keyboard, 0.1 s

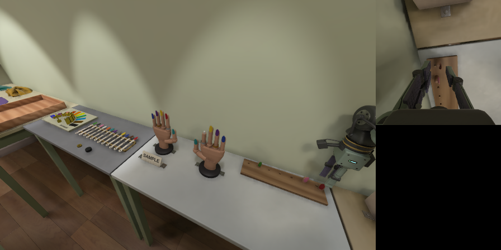R 506 441 332, 0 100 0, -57 0 -82, 33. Base. Camera 1319, 0 54 84, 100 0 0

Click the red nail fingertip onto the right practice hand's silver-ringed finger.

> d1 f10
